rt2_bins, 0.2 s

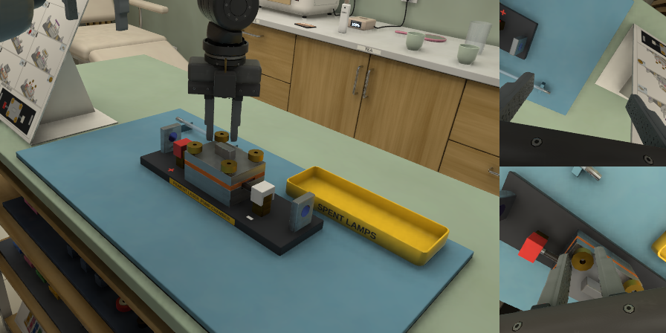R 629 -197 951, 0 0 -100, 55 -83 0, 29. L 626 70 1098, 0 0 -100, 0 100 0, 110. Camera 50 -554 1258, 78 40 -48, 49 -87 7

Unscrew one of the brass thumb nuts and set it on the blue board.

0 128 128 128 128 128 39 188 128 128 128 128 128 128 0
